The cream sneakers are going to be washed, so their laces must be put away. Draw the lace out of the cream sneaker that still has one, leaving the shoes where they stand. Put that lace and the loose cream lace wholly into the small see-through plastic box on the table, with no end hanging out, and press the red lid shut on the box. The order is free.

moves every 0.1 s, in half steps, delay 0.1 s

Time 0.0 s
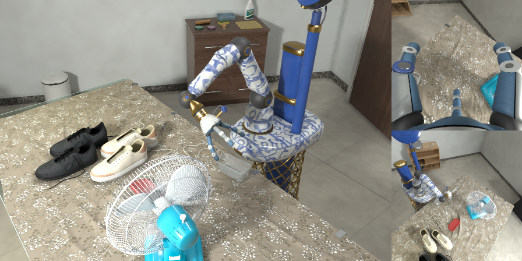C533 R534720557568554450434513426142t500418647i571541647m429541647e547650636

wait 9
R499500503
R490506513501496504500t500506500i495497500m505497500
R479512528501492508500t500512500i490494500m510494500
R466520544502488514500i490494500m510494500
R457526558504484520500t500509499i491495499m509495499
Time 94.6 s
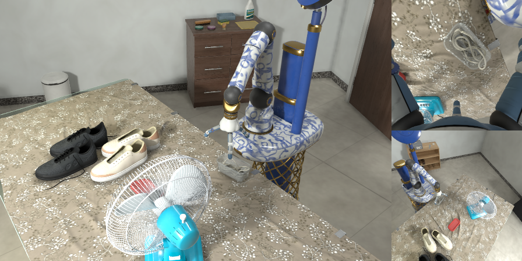C533 R536749597495600501590505457142t500392628i594554630m406554630e574639653

R506498500522456513500
R507498501525452514500
R507500501527450513500
R507500501528448515500
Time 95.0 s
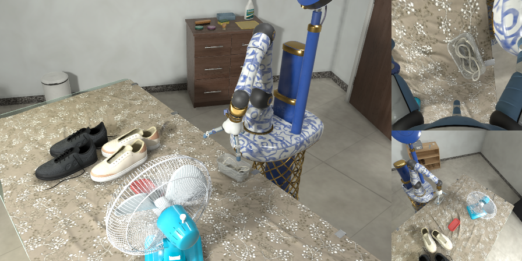C533 R537749598482597515598519493142t500392628i594554630m407554630e573640650

R507498501526448516500
R509498501525450514500
R507498501527450513500
R507500501527450513500
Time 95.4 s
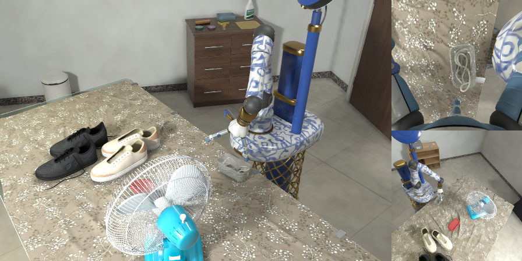C533 R539748598464590523590527535142t500392628i594554630m407554630e573640646

R507504501522456513500
R505512502517466510500
R503520503511480506500
R501526502
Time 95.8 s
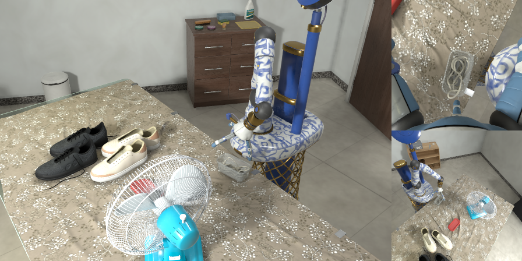C533 R539751599451584523575527560142t500392628i594554630m407554630e573641642

R500522500500498500500
R500510500
hold
hold
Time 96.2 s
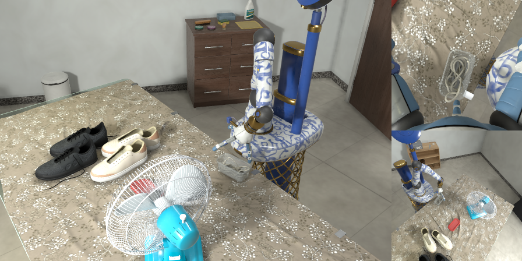C533 R539754599451584523574527561142t500392628i594554630m407554630e572642640

R497506503
R495512504
R494518502
R496524501
R494526500
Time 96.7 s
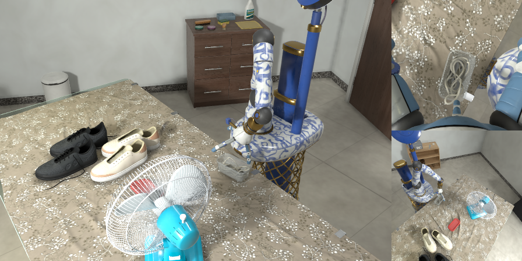C533 R539757599451584523574527561142t500392628i594554630m407554630e570643637

R490528502
R484532498e491512471
R482536492
R477536490
